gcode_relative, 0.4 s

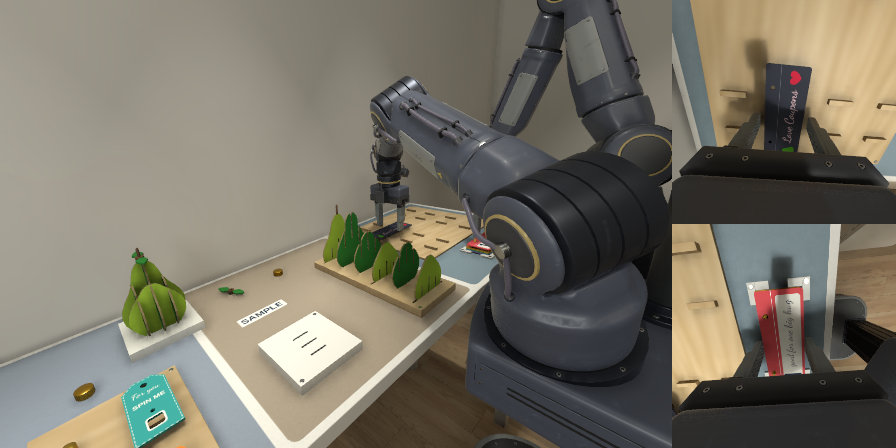R 298 -243 21, 0 0 -100, -100 -1 0, 58. L 556 -146 29, 0 0 -100, -100 -1 0, 67. Base. Camera -4 543 343, 72 -61 -32, -66 -74 -8

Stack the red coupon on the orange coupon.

T1 G91 G1 X-0.7 Y-0.5 Z-2.7 A0.0 B0.0 C0.0 S47.9
